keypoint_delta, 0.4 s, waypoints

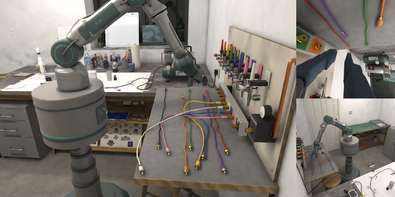R 281 396 1192, 47 61 64, -73 -15 67, 25. Base. Camera 1363, -2 38 92, 100 4 0

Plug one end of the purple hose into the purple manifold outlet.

R545557526468500528455502511
